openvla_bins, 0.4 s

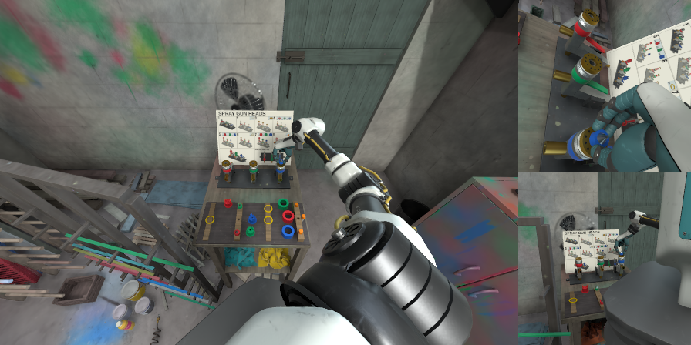R 106 -57 842, 1 70 71, -90 -31 31, 14, tips 14 33 124, 24 61 125, 6 62 126, -10 43 56, -22 42 50. Base. Head -40 45. Camera 1538, 0 -70 -71

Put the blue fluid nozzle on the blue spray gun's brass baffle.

127 128 128 128 153 155 1 128 128 128 128 128 128 128 128 128 128 128 128 128 128 128 128 128 128 128 128
